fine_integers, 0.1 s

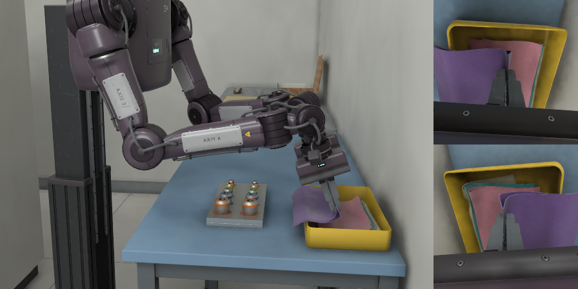R 596 -123 79, 34 5 -94, -93 -14 -34, 2. L 570 55 79, 33 5 -94, 93 13 34, 2. Base. Camera 629 -1294 493, -25 94 -23, 97 26 0
59550,-12276,7942,-21635,18712,-3360,209,56988,5511,7898,18957,21836,3788,217,0,0,0

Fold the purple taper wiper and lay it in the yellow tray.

61795,-11911,7303,-21611,18691,-3396,127,59180,5850,7323,18938,21807,3809,0,1,20,1
